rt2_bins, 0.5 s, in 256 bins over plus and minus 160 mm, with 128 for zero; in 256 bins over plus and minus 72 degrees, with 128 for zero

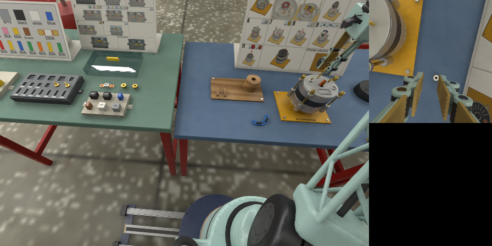R 714 -400 925, -2 1 -100, 100 0 -2, 29. Base. Camera 49 214 1443, 53 3 -85, 7 -100 0

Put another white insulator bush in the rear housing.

0 139 117 80 128 128 128 213 128 128 128
